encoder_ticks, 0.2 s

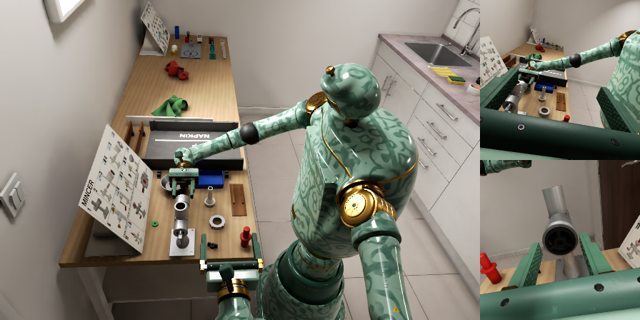R joints 55 21 -55 45 -62 92 -134, 550 -68 941, -6 100 0, 100 6 0, 53. L joints 41 85 -43 105 -26 81 -121, 397 281 1163, 6 -100 0, -100 -6 0, 110. Torso joints 346. Base. Camera 439 743 1811, -8 -76 -65, -100 3 8
2670,2289,1422,2555,1344,3094,521,53,2519,3019,1558,3244,1749,2968,675,110,346,0,0,2048

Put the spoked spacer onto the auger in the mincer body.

2671,2289,1421,2554,1344,3094,522,13,2519,3020,1558,3244,1749,2968,675,110,346,0,0,2048
